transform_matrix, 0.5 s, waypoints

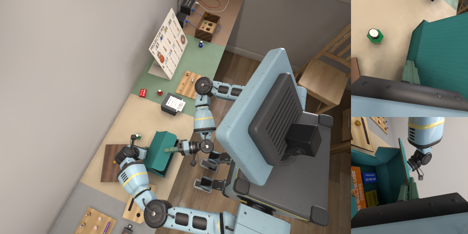R 404 82 213, 88 44 -17, 19 0 98, 2. L 537 95 76, -22 -46 -86, -97 -2 26, 0. Base. Camera 324 229 1098, 11 -36 -93, -93 -37 3
right matrix: -0.433 0.193 0.881 0.404 0.898 0.001 0.441 0.082 0.084 0.981 -0.174 0.213; gripper: 0.002
left matrix: 0.134 -0.966 -0.221 0.537 -0.886 -0.017 -0.464 0.095 0.444 0.258 -0.858 0.076; gripper: 0.000
base: 0.000 0.000 0.000

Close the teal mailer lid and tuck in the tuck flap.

right matrix: -0.437 -0.179 0.882 0.406 0.897 -0.008 0.443 0.082 -0.072 0.984 0.164 0.197; gripper: 0.000
left matrix: 0.136 -0.965 -0.225 0.536 -0.885 -0.017 -0.465 0.095 0.445 0.263 -0.856 0.076
